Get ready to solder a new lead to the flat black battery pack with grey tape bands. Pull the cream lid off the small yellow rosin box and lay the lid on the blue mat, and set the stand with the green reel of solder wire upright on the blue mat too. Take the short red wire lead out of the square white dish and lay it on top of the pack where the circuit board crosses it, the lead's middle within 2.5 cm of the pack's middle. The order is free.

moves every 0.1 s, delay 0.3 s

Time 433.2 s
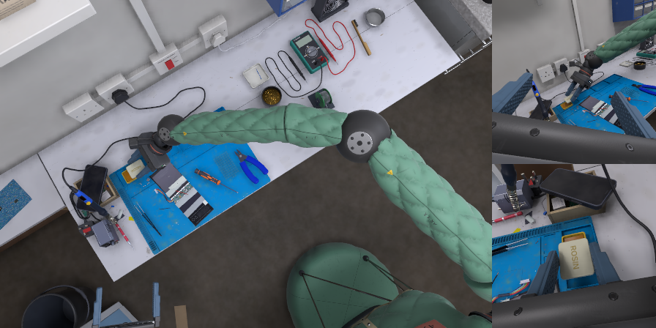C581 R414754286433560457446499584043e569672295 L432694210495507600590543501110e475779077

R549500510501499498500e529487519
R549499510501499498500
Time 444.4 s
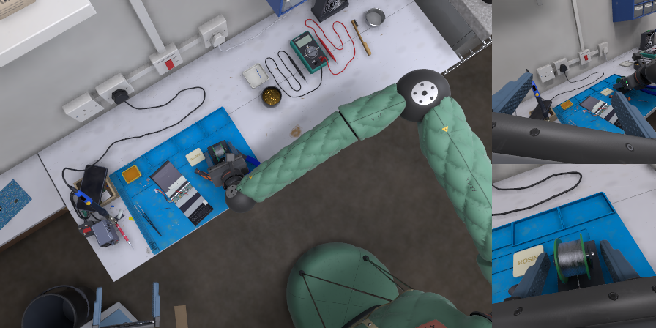C581 R476757302465559572590500544072e598675316 L432694210495507600590543501110e475779077

R506481491
R507467487
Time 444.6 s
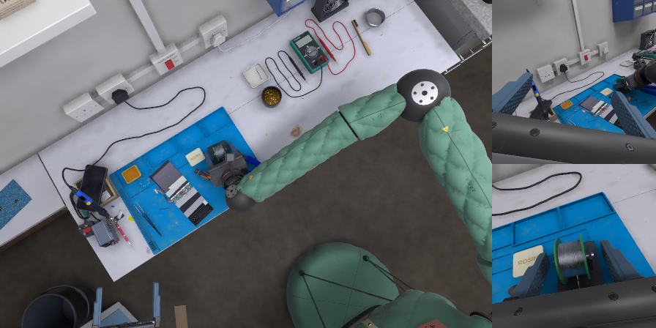C581 R476757302465559572590500544072e598675316 L432694210495507600590543501110e475779077

R507457486
R507451489
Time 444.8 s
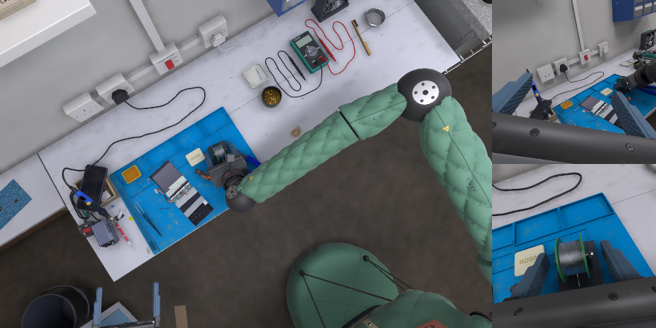C581 R477754300465559573590500544072e599673316 L432694210495507600590543501110e475779077

R505451493e503474497
R503459496e502478497
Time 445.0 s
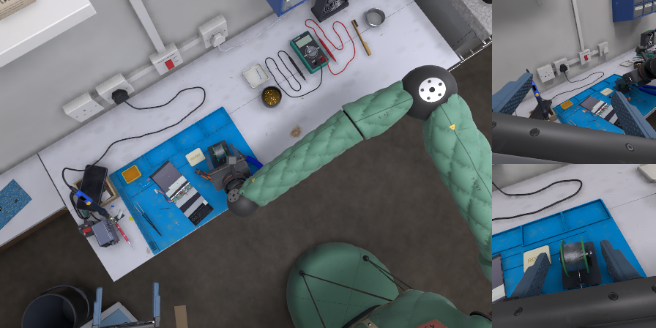C581 R478745297465559573590500544072e600668316 L432694210495507600590543501110e476779077

R502470497e500486497
R502485499
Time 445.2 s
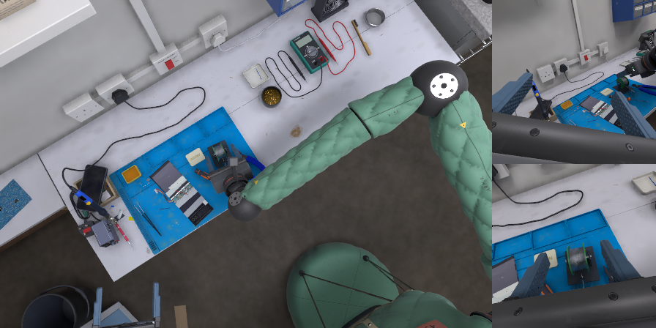C581 R479735296465559572590500544072e602662316 L432694210495507600590543501110e475779077

R501492500
hold
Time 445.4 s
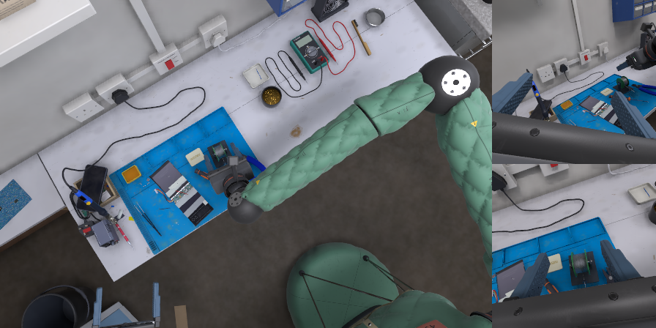C581 R479728295465559572590500544072e603658316 L432694210495507600590543501110e475779077

hold
hold
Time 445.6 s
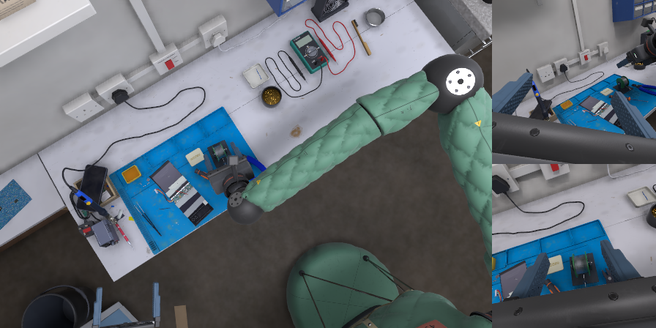C581 R479727295465559572590500544072e603657316 L432694210495507600590543501110e475779077

hold
hold
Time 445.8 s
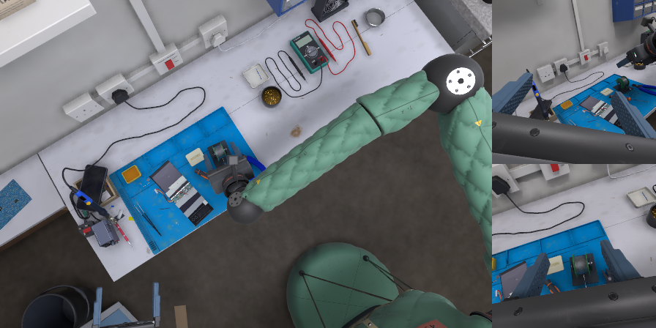C581 R479727295465559572590500544072e603657316 L432694210495507600590543501110e475779077

hold
hold
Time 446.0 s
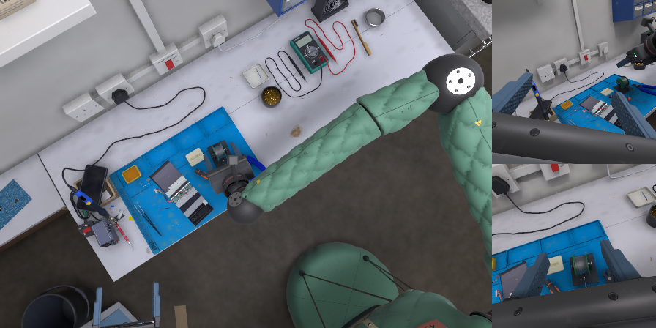C581 R479727295465559572590500544072e603657316 L432694210495507600590543501110e475779077

hold
hold
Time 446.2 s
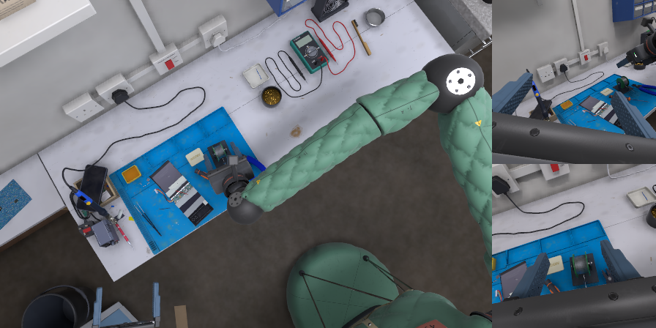C581 R479727295465559572590500544072e603657316 L432694210495507600590543501110e475779077

hold
hold
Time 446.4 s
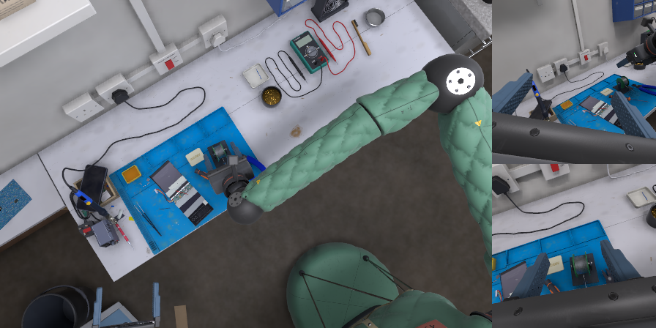C581 R479727295465559572590500544072e603657316 L432694210495507600590543501110e475779077

done
